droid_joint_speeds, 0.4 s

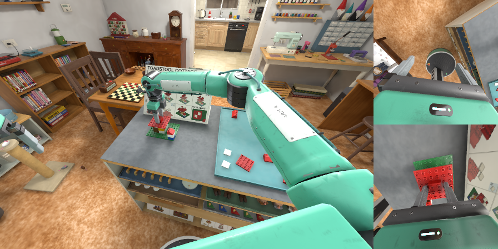R joints 95 6 -104 61 -79 81 -10, 707 5 90, -1 -1 -100, 89 -45 0, 43. L joints 113 77 -89 124 108 -106 73, 416 380 264, -1 0 -100, 39 -92 0, 110. Torso joints 625. Base. Camera 136 -16 561, 71 -16 -68, -22 -98 0

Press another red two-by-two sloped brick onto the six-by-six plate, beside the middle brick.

[0.02, 0.01, 0.02, 0.00, 0.03, 0.03, 0.00, 0.61, 0.00, 0.00, 0.00, 0.00, 0.00, 0.00, 0.00, 0.00, 0.001, 0.000, 0.000, 0.000]
